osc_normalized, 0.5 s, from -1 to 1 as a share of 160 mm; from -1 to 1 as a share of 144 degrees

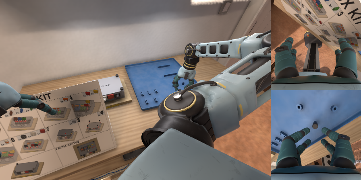R 121 -628 67, -1 8 -100, -99 -12 0, 29, tips 19 -23 131, 19 23 131, -19 22 131, -19 -22 131. L 409 -53 266, 0 0 -100, 0 -100 0, 112, tips 19 66 131, 19 -66 131, -19 -66 131, -19 66 131. Base. Head -59 45. Camera 94 -73 543, 36 -60 -71, -86 -51 0

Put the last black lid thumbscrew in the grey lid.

[0.009, 0.002, -0.152, 0.000, 0.000, 0.000, 0.48, 0.000, 0.000, 0.000, 0.000, 0.000, 0.000, 0.000, 0.000, 0.000, 0.000, 0.000, 0.000, 0.000, 0.000, 0.000, 0.000, 0.000, 0.000, -1.00, 0.000, 0.000, 0.000, 0.000, 0.000, 0.000, 0.000, 0.000, 0.000, 0.000, 0.000, 0.000, 0.000, 0.000, 0.000, 0.000, 0.000]
